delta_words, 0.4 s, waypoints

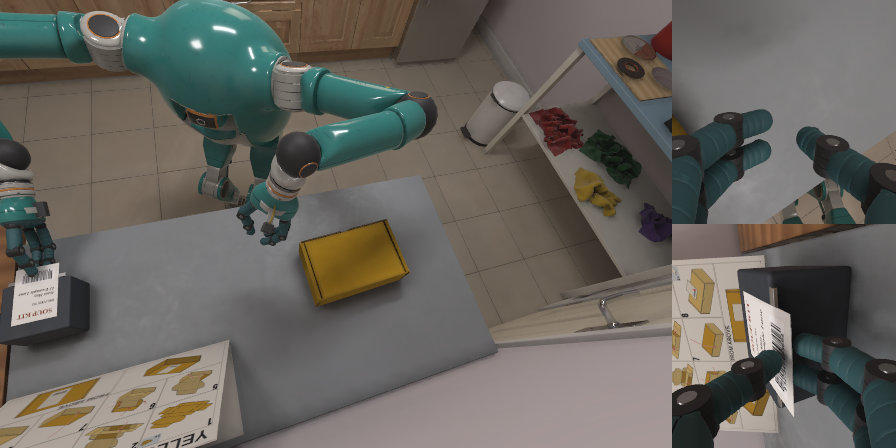R -526 719 183, 26 41 -87, -12 91 40, 6, tips 0 -10 146, 12 14 147, -12 11 147. L -70 635 256, -31 93 -22, -93 -25 25, 16, tips 0 17 145, 12 -16 147, -12 -16 147. Base. Camera 798, 14 90 41, 99 -15 0

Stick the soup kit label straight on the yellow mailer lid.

R right 0 close 6t500503500i500491499m500492500 L open 1t500500500i500500500m500500500 B500500500
